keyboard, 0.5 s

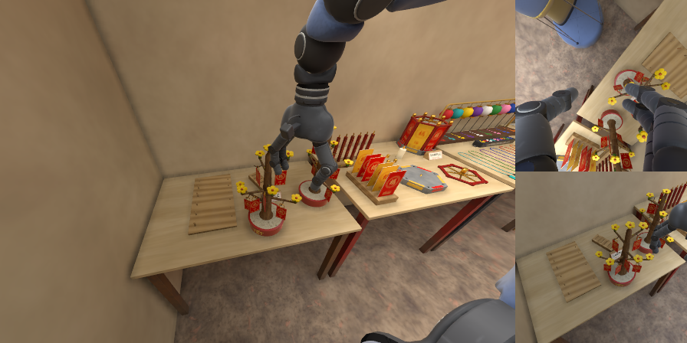R 102 270 345, 0 100 0, -71 0 71, 79, tips 0 -51 177, 15 51 179, -15 50 178. Base. Head -12 37. Camera 728, 0 60 80, 100 0 0

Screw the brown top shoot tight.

esc
